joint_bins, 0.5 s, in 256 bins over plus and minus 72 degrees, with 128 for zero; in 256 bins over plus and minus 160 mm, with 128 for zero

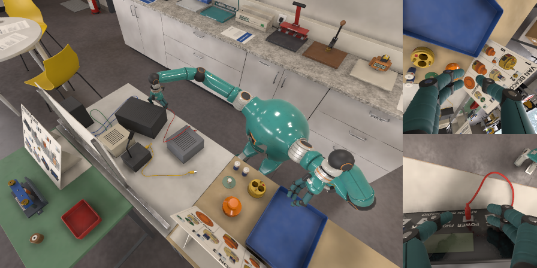R joints 125 95 -90 60 105 -95 -128, 544 -568 925, 5 3 -100, -52 85 0, 59, tips 0 -39 137, 12 38 139, -12 38 138. L joints 147 107 -57 109 -70 115 79, 403 378 1159, 47 0 -88, 69 62 37, 20, tips 0 19 146, 12 -18 146, -12 -18 146. Torso joints 328. Base. Camera 864 373 1931, -35 -48 -81, -83 56 3

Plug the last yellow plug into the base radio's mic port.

139 134 135 138 122 114 159 121 128 128 128 128 128 128 128 128 128 128 128 128 128 128 128 128 42 128 128 128 128 128 128 128 128 128 128 128 128 128
